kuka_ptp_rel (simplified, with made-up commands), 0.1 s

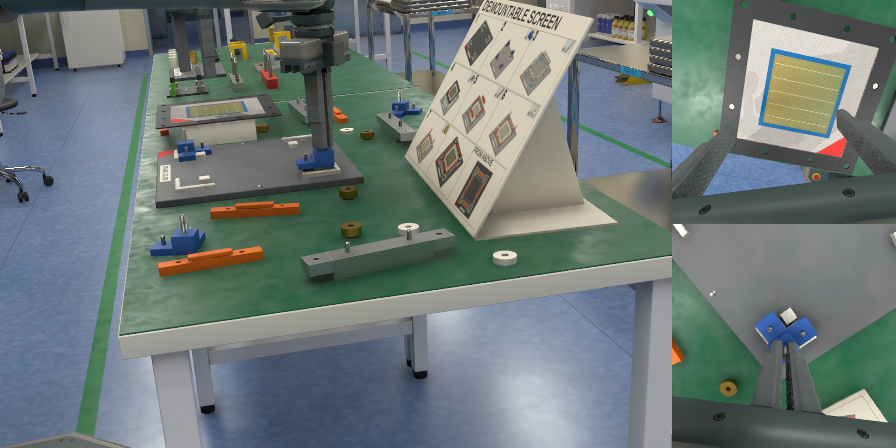R joints 87 21 -93 96 -93 86 -54, 603 -41 67, 0 0 -100, 77 64 0, 6. L joints 93 77 -91 119 -89 91 -125, 476 452 132, 0 0 -100, 24 -97 0, 128. Torso joints 662. Base. Camera 256 -1326 385, 25 91 -33, 95 -29 -7

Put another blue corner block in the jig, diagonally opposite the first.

R: PTP_REL {A1 -0.21, A2 0.03, A3 -0.11, A4 -0.12, A5 -0.20, A6 -0.17, A7 -0.12}
R: GRIP(0.0)
